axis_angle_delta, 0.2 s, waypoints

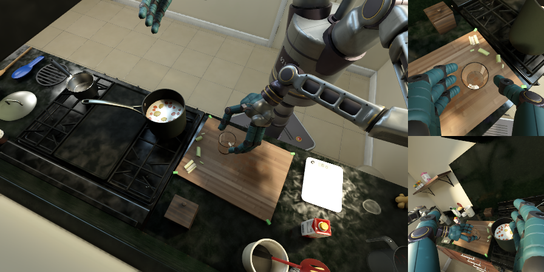R 702 -109 1409, 31 94 -12, 84 -33 -44, 202, tips 0 -119 232, 37 116 235, 0 116 235, -37 116 235. L 599 267 1018, 62 8 -78, 12 -99 0, 105, tips 0 64 232, 37 -62 235, 0 -69 235, -37 -61 234. Camera 898 654 1858, -20 -45 -87, -93 36 2

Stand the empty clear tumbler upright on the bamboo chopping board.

right position: 0.0 0.0 0.0; rotation: -0.17 -0.68 -0.72 0.1
left position: 0.3 0.1 3.9; rotation: 0.88 0.24 0.40 0.1; gripper: 13.7; thumb: 0.0 1.8 0.0; index: 0.0 -1.8 0.0; middle: 0.0 -1.7 0.0; ring: 0.0 -1.8 0.0
